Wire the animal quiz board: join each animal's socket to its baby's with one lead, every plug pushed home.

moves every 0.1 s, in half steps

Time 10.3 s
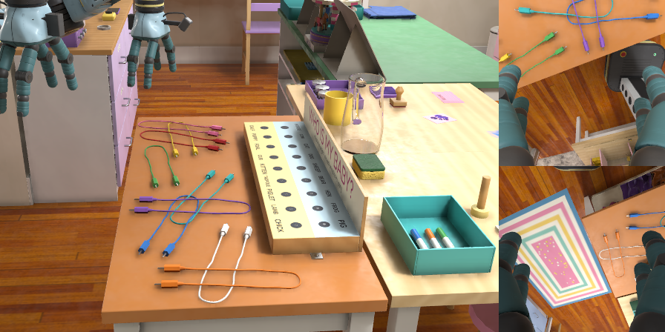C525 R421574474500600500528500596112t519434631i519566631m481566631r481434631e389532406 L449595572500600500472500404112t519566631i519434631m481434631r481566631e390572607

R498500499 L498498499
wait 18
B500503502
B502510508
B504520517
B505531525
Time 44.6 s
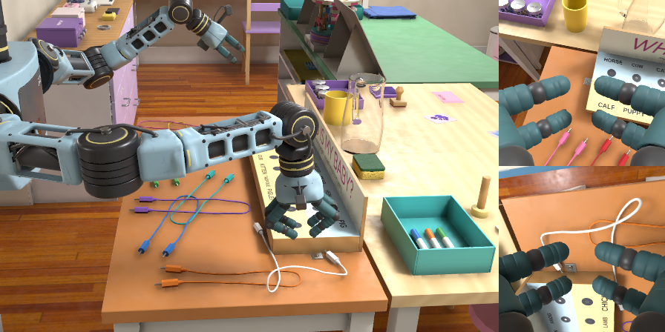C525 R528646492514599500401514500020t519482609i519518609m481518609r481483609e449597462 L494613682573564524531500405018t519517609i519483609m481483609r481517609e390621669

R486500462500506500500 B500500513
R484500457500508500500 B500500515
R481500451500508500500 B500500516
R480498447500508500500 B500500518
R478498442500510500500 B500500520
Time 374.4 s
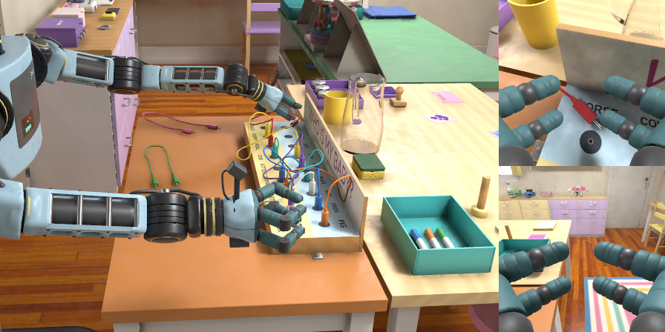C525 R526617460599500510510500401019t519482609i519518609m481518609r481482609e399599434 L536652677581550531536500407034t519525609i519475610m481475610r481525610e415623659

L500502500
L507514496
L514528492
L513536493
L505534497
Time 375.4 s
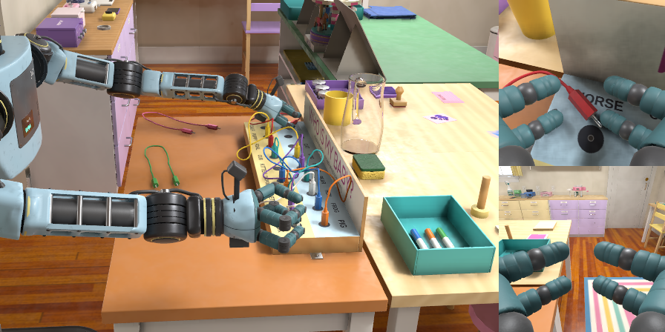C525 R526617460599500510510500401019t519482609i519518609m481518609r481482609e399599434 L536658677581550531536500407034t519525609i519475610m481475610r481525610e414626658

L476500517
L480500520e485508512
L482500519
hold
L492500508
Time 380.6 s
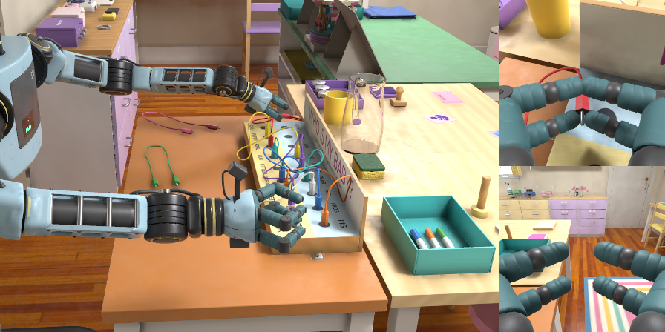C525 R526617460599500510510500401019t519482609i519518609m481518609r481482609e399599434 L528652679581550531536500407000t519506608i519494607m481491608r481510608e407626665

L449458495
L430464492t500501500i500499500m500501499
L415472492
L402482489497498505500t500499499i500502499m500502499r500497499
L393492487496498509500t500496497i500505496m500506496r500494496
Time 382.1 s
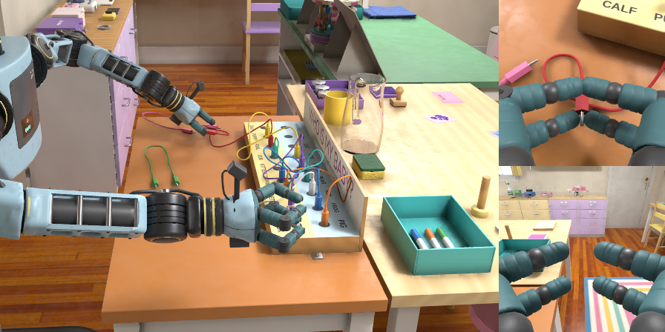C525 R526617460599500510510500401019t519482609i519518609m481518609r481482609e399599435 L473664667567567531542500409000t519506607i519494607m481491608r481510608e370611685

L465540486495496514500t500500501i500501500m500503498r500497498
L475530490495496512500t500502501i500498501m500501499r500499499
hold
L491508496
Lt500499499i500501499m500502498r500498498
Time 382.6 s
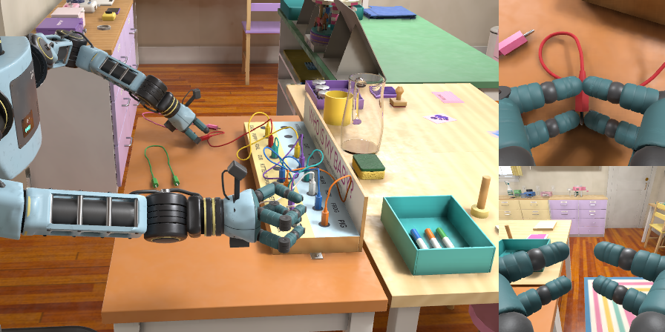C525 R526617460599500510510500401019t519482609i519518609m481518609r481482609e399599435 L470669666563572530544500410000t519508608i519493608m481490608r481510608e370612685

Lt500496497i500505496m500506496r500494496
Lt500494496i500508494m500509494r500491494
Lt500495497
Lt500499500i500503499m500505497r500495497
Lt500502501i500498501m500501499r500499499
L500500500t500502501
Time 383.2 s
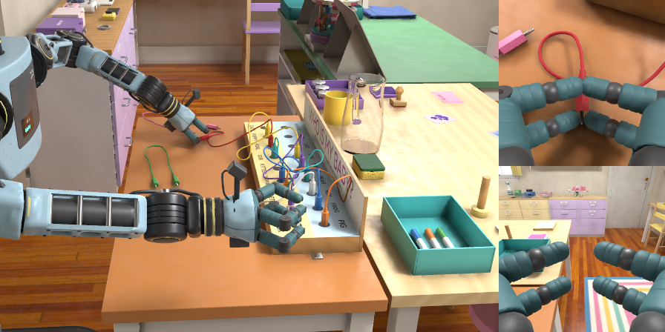C525 R526617460599500510510500401019t519482609i519518609m481518609r481482609e399599435 L469670665562572530544500410000t519507608i519494607m481491608r481510608e370612685

hold
Lt500499500i500501500m500502499r500498499
Lt500497498i500505497m500506496r500494496
Lt500495496i500508494m500509494r500491494
hold
Lt500498499i500502498m500505497r500495497
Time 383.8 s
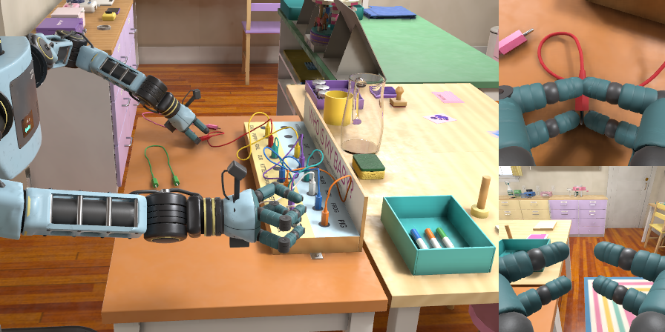C525 R526617460599500510510500401019t519482609i519518609m481518609r481482609e399599435 L469670665562572530544500410000t519506607i519495606m481491608r481510608e370612685

L496498501500504500500t500501501i500498501m500501499r500499499
L489492499499510502500t500502501
L478490495500520506500i500498501
L466488490499532511500t500500499i500501500m500502499r500498499
L458492489497542513500t500497498i500505497m500506496r500494496
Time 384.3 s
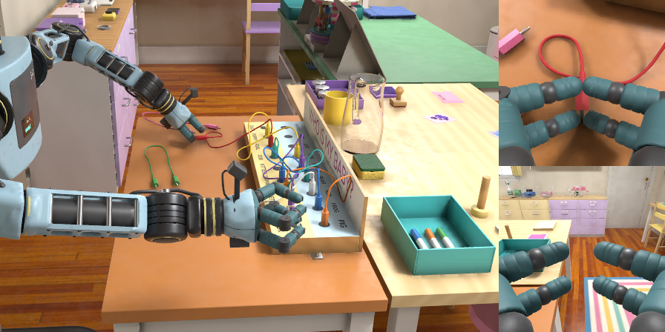C525 R526617460599500510510500401019t519482609i519518609m481518609r481482609e399599435 L466668664563574523532501405000t519508607i519493607m481490608r481510608e367607686

L453496486496548516500t500494497i500508495m500509494r500491494
L451502486496548516500
L450506484496548516500t500498500i500502499m500505497r500495497
L453510486497546513500t500502501i500498501m500501499r500499499
L460512488497540513500i500498501
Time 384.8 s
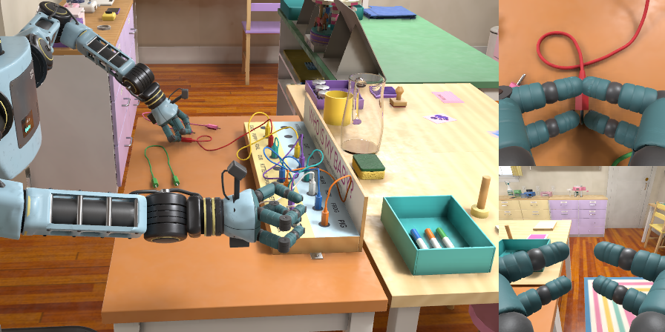C525 R526617460599500510510500401019t519482609i519518609m481518609r481482609e399599435 L457669661559580503503501400000t519506608i519494607m481490609r481510608e360593685

L469512492498530509500
L482508494t500499499i500501499m500502499r500499499
L491504498499508502500t500496498i500505497m500505497r500495497
L496502499t500499501i500501502m500502502r500498502
Lt500498501i500501502m500503502r500497502
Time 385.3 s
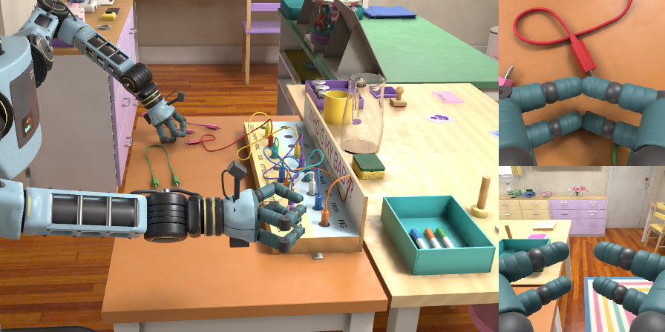C525 R526617460599500510510500401019t519482609i519518609m481518609r481482609e399599435 L454671660556583494489500401000t519506608i519494607m481494607r481507607e359589685

Lt500499501r500497502
Lt500500499i500500499m500501499r500499499
Lt500499499i500502498m500502498r500498498
Lr500498498
hold
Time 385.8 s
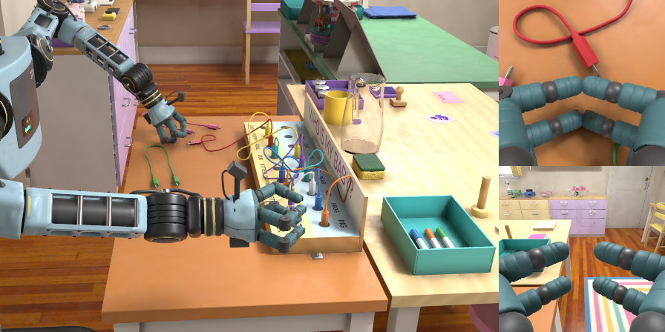C525 R526617460599500510510500401019t519482609i519518609m481518609r481482609e399599435 L454671660556583494489500401000t519507609i519493608m481494608r481507608e359589685

Li500502499m500502499
hold
L498488501498498499500r500499499
L498448501491496496500t500503500i500498500m500498500r500502500
L498408501482492494500t500508500i500492500m500492500r500507500
L496396501469488492500t500511500i500489500m500489500r500510500e457438478
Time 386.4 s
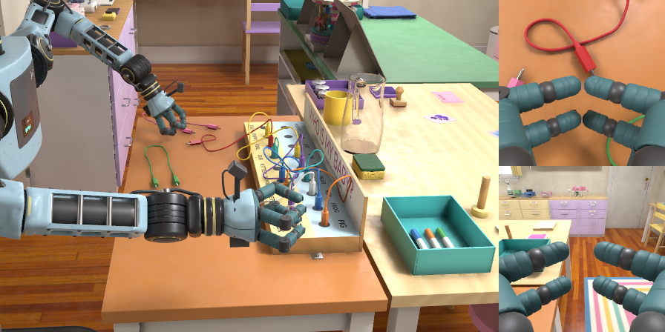C525 R526617460599500510510500401019t519482609i519518609m481518609r481482609e399599435 L453662660557581491492494400005t519511609i519490609m481490609r481510608e357585684

L495408503460484488500e451456478
L496430507453484488500
L495444514451484488500t500501500
L494452516447486489500
L491458521443488488500
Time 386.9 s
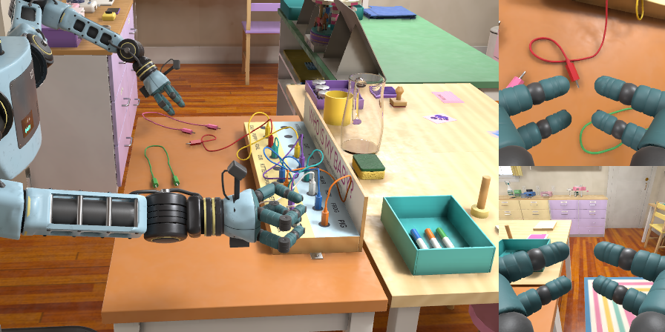C525 R526617460599500510510500401019t519482609i519518609m481518609r481482609e399599435 L453650661564572475501467406019t519518609i519482609m481483609r481517609e347580680

L487466528435492490500
L485474537431498491500
L489484542431506498500
L499492542439512504500
L517494526462516520500
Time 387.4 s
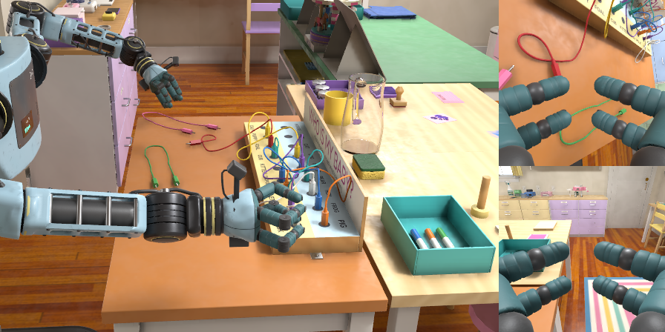C525 R526616460599500510510500401019t519482609i519518609m481518609r481482609e399599435 L451644669565551444500426433019t519517609i519482609m481483609r481517609e343592682

L535496505488518534500
L548496485514516546500
L554496471532512549500
L555494467544506550500
L553494467552500548500
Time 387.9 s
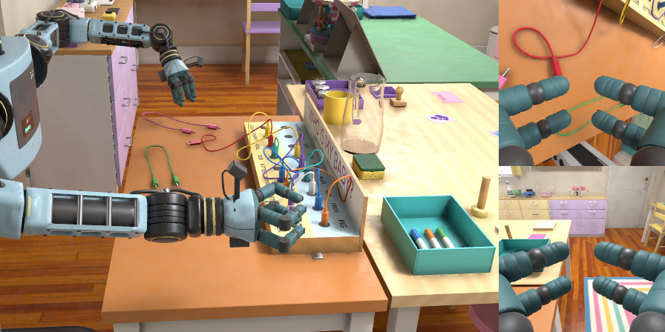C525 R526617460599500510510500401019t519482609i519518609m481518609r481482609e399599435 L459644666542572444513434426019t519517609i519482609m481483609r481517609e360598686

L548494469557496549500
L541496475558494549500
L532496479560492546500e625522479
L524500483559490544500e618512471
L515504486556490539500
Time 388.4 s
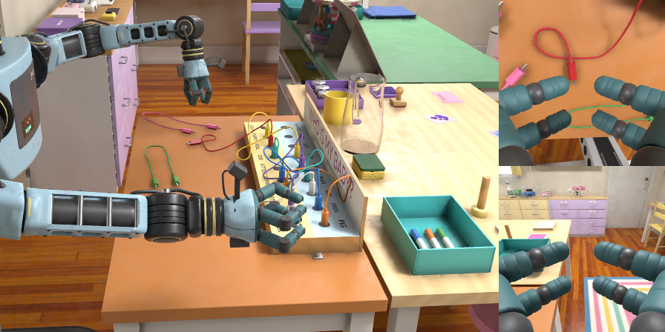C525 R526617460599500510510500401019t519482609i519518609m481518609r481482609e399599434 L467645661511598483533480408019t519517609i519482609m481483609r481517609e384605683

L508508490546490531500
L502506493530494521500
L499504498
hold
hold
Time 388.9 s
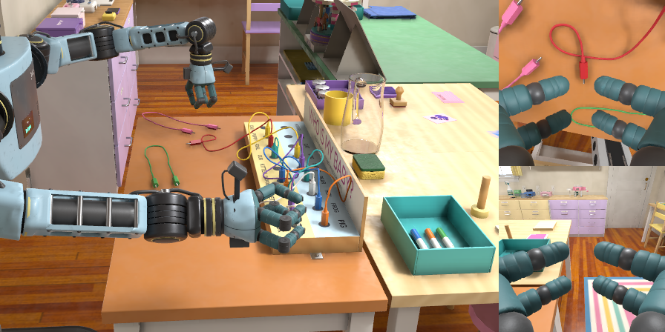C525 R526617460599500510510500401019t519482609i519518609m481518609r481482609e399599434 L468646660500600500538500407019t519517609i519482609m481483609r481517609e395606679

L498506501t500501500i500499500m500499500r500501500
L500534500500494500500
L501564502500486500500
L503590503500480500500
L501600504499478498500
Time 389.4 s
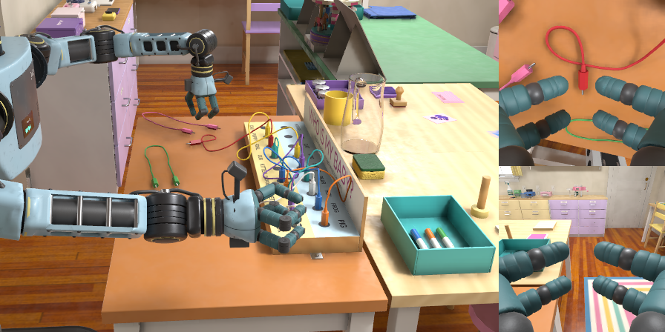C525 R526617460599500510510500401019t519482609i519518609m481518609r481482609e399599434 L468656661499600500544500410021t519518609i519481609m481482609r481518609e395608679

L501602502499476498500
L501598502499478498500
L498580501499484498500
L498560501
L498536501
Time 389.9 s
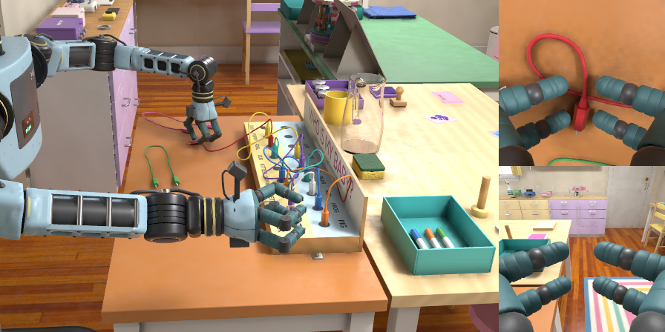C525 R526617460599500510510500401019t519482609i519518609m481518609r481482609e399599434 L469674661500600500555500416021t519518609i519481609m481482609r481518609e394613679

L500522500
L507510504
L515508509i500500501r500501501
L522506513t500501501m500500501
L526506514501500502500r500501501
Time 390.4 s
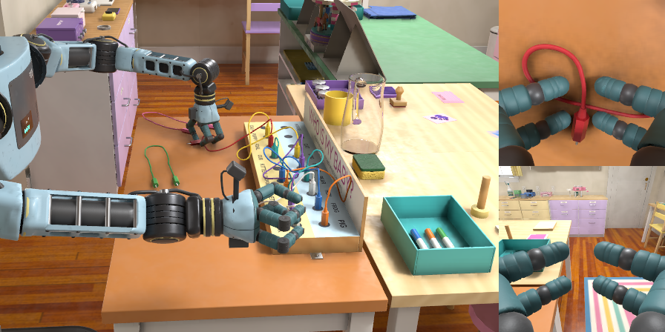C525 R526617460599500510510500401019t519482609i519518609m481518609r481482609e399599435 L471675662500600500555499416019t519518608i519482608m481482608r481518608e396614678

L520506511t500498500i500503499m500503499r500497499
L512506507t500496498i500507497m500507497r500493497
Lt500495497i500508495m500509495r500491495
Lt500496499i500506497m500506497r500494497
L494502502t500498501i500502500m500503500r500497500
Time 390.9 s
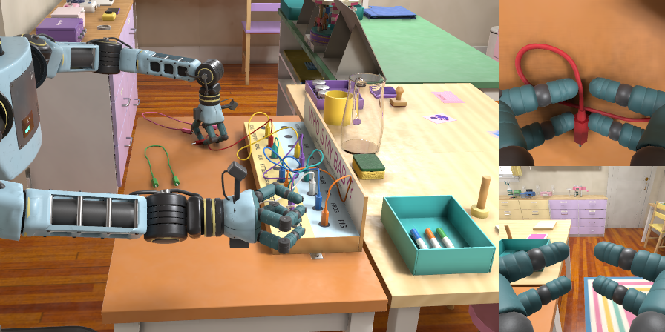C525 R526617460599500510510500401019t519482609i519518609m481518609r481482609e399599434 L473675663500600500555500416008t519513606i519489604m481487606r481512606e398615676

L489502499t500505504i500493505m500494504r500506504
L489502499t500507504m500493504r500507505
L491502498500500500500t500508504m500493504r500507504
Lt500507504m500494504r500507504
L496506501i500497501m500495503
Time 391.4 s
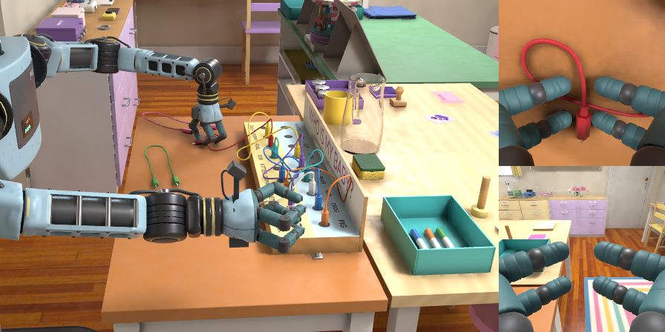C525 R526616460599500510510500401019t519482609i519518609m481518609r481482609e399599434 L472675663500600500555500416018t519518609i519483609m481483609r481517609e397614677

Lt500505503i500498501
L498508501
L498504501m500496502
L498494501i500500501
L504490501t500503502
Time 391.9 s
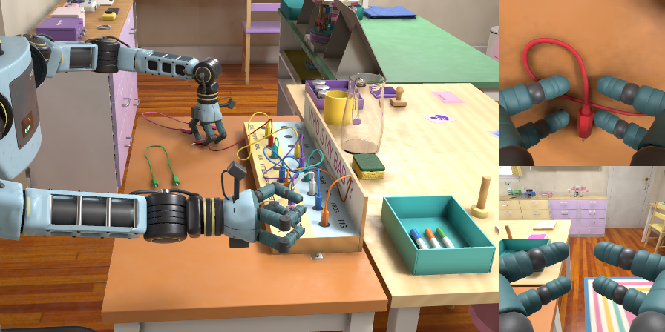C525 R526617460599500510510500401019t519482609i519518609m481518609r481482609e399599435 L472674663500600500555500416022t519520610i519482609m481480610r481520610e397614677

L514492505t500502502m500498502
L516494506t500500501i500500499m500502499r500499500
L511496503t500497498m500503498r500497498
Lt500496498m500504498
Lr500497498
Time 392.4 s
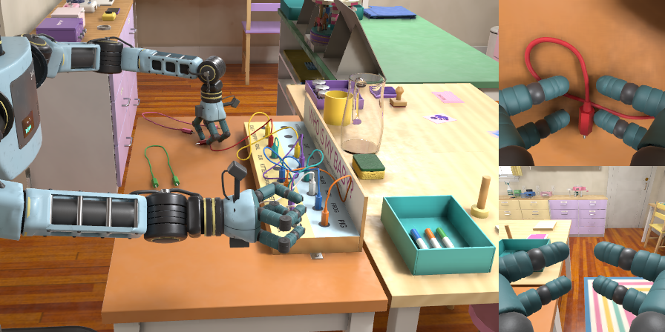C525 R526617460599500510510500401019t519482609i519518609m481518609r481482609e399599434 L475673663500600500555500416020t519518610i519482609m481481609r481519610e399614676

Lt500494499i500505500m500505499r500494499
Lm500505500
Lt500495500m500505500r500495500
Lt500495500i500505500m500505500r500495500
Lt500495500i500505500m500505500r500495500
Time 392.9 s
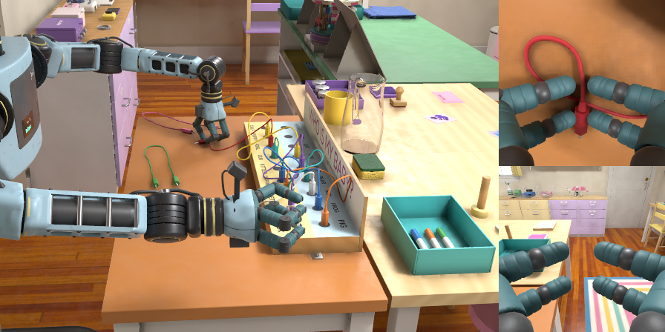C525 R526617460599500510510500401019t519482609i519518609m481518609r481482609e399599434 L475673663500600500555500416007t519511609i519488609m481487609r481513609e399614676

Lt500495500i500505500m500500499r500501500
Lt500495500i500505500m500499499
Lt500495500i500505500m500499499r500501499
L496500499t500500499i500501500m500501500r500499499
L488498495t500499498i500503498m500505498r500495498
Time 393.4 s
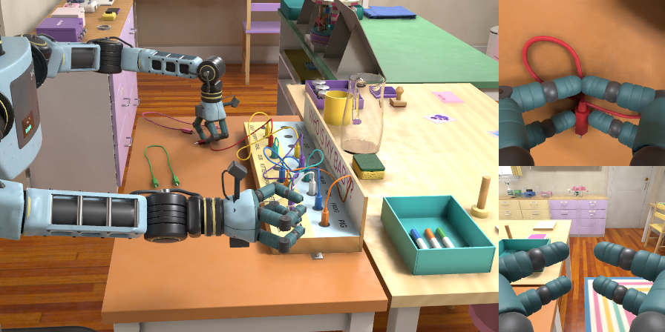C525 R526617460599500510510500401019t519482609i519518609m481518609r481482609e399599434 L475673663500600500555500416000t519507609i519493609m481487609r481514609e399614676

L480498489t500496497i500506495m500508496r500491496
L475498484t500495497i500507495m500509495r500490495
L475500482t500497498i500504497m500504498r500496497
L475500484m500504498r500495497
L480502489t500499499i500502498m500503499r500497498
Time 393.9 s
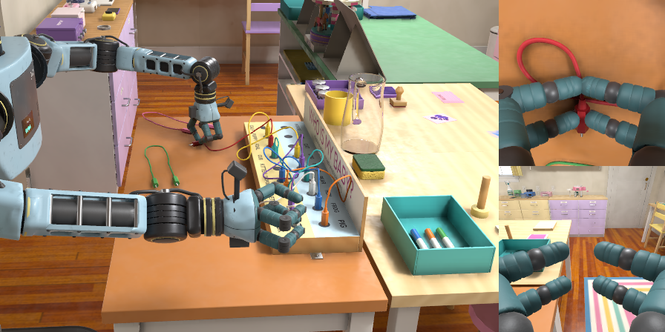C525 R526617460599500510510500401019t519482609i519518609m481518609r481482609e399599434 L471673661500600500555500416000t519505608i519494608m481490608r481511609e396614678

Lt500501500i500500499m500501500r500498499
L493504498i500499499m500501500r500499499
Lt500506501i500495501m500497501r500502500
Lt500510501i500491501m500494501r500506500
Lt500511501i500490501m500493501r500506501
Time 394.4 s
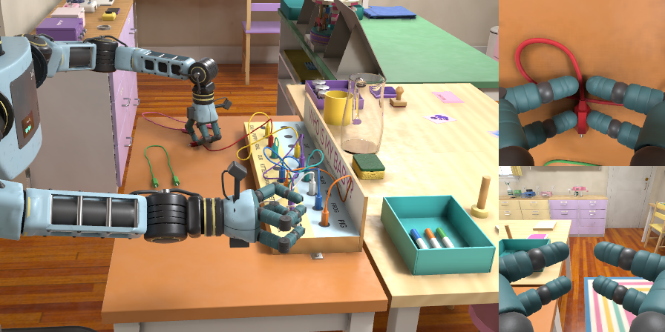C525 R526617460599500510510500401019t519482609i519518609m481518609r481482609e399599434 L469674660500600500555500416009t519513609i519488609m481487609r481514608e395614678

Lt500507500m500494501r500506501
Li500496500
Lr500501500
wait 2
L500502500
L498504499
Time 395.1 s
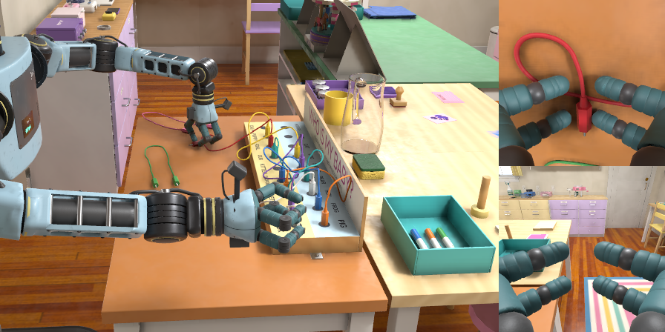C525 R526617460599500510510500401019t519482609i519518609m481518609r481482609e399599434 L469674660500600500555500416020t519518609i519482609m481482609r481518609e395614678

L498504499
hold
hold
hold
L502492501506500490500
L505484503513500480500
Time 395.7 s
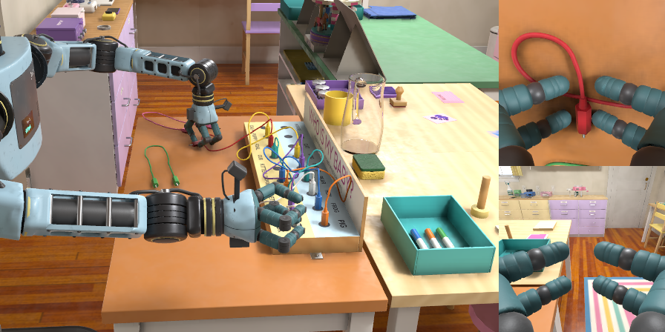C525 R526617460599500510510500401019t519482609i519518609m481518609r481482609e399599434 L469674660501600500555500416020t519518609i519482609m481482609r481518609e395614678

L517480510519500472500
L525484516520500468500i500501500m500501500
L533488522522500467500t500498499i500504498m500504498r500497498
L535494524520500468500t500499500i500501500m500501500r500499500
L525502518515500477500t500497499i500504498m500504498r500496498
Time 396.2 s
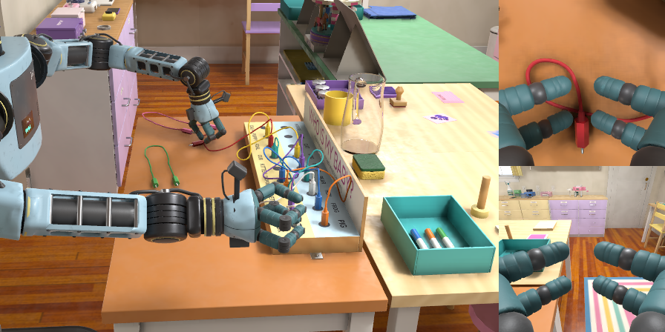C525 R526617460599500510510500401019t519482609i519518609m481518609r481482609e399599434 L475671663521597514555500416016t519517609i519484608m481484608r481516608e391613680

L513510511t500500501i500500501m500500501r500500501
L501512502t500500501
L491510498
L486504493498498501500
L483504492495492505500m500499500
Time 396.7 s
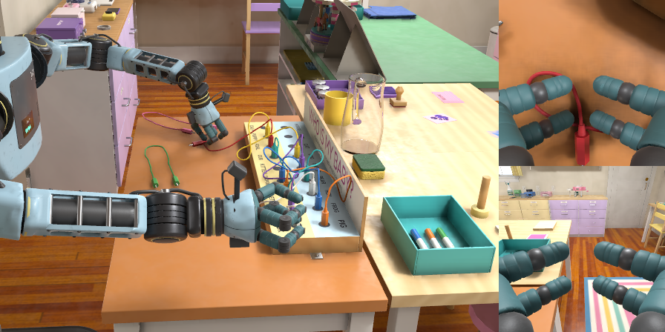C525 R526617460599500510510500401019t519482609i519518609m481518609r481482609e399599434 L476673664527595518555500417016t519517610i519484609m481485609r481515609e390613680

L486508493488486516500
L489510497481480528500m500498501r500501501
L492510500474478534500
L492510500472480534500
L494508500480486524500r500502502
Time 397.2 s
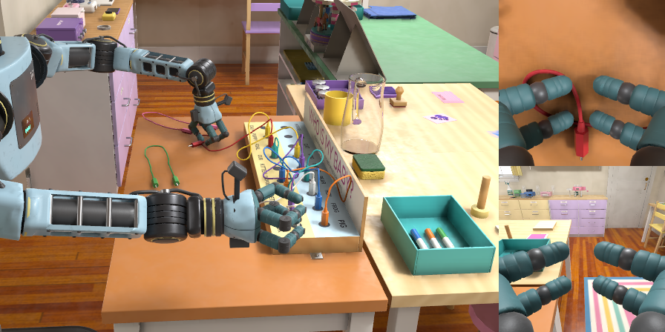C525 R526617460599500510510500401019t519482609i519518609m481518609r481482609e399599434 L474674663509599507565500424016t519517610i519484609m481485608r481515608e395614678

Lm500498502
Lr500502502
Li500498501
hold
hold
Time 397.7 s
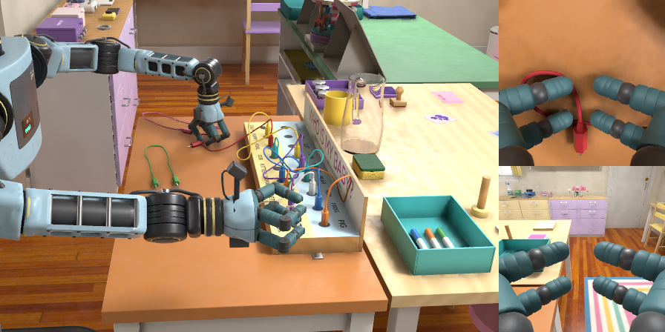C525 R526617460599500510510500401019t519482609i519518609m481518609r481482609e399599434 L474674663503600503567500426015t519517610i519485608m481484609r481516609e397615677

Li500498502r500502502
L498506499
Lt500494500i500503502m500504501r500496501
Li500504501m500505500r500495500
Li500504501
L498506501498500501500t500494500i500504501m500505500r500495500
Lt500494499i500504500m500505500r500495500
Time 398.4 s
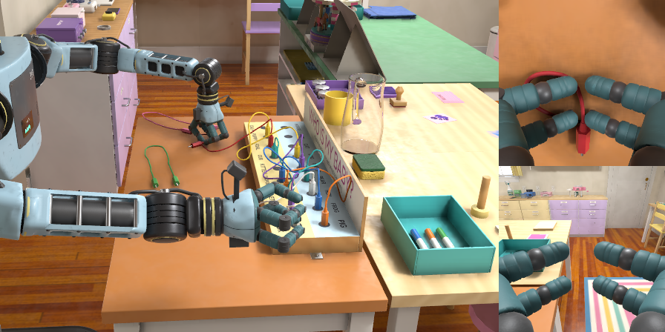C525 R526616460599500510510500401019t519482609i519518609m481518609r481482609e399599435 L473674663503600502568500426004t519509610i519489608m481489609r481510609e397615677

Lt500494499i500499501m500505500
Lt500495499m500505500r500495500
L499502498t500495500m500505500r500495500
L498498499t500495500m500505500r500495500
L498492501t500499499i500502500m500503498r500497498
